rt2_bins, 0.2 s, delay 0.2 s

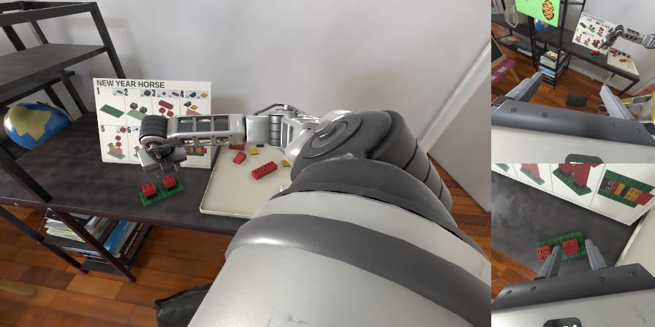R 504 -351 83, 35 -21 -91, -52 -85 0, 46. L 318 401 276, 53 -78 -34, -82 -57 4, 110. Base. Head -62 43. Camera 80 -73 524, 35 -65 -68, -88 -48 0

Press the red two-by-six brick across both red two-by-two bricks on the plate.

0 98 102 129 127 127 77 149 128 128 128 128 128 128 0 128 128 128 128 128
